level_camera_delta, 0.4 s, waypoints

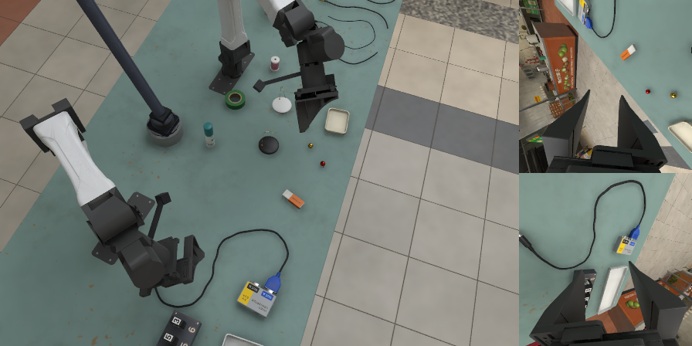R -139 915 274, 49 86 -13, 87 -47 14, 75. L 124 867 593, 18 64 -75, 12 74 66, 50. Camera 1060, 2 88 47, 100 -2 0

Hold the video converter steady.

R529509493471473501500 L492514419505543471500
